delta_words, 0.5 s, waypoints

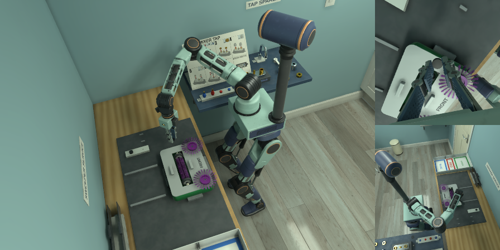R -221 1345 1114, -1 100 -1, 50 2 86, 21. Base. Camera 1490, -8 74 66, 99 10 0

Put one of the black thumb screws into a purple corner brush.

R right 76 down 11 near 10 ccw 47 close 4 B500500500
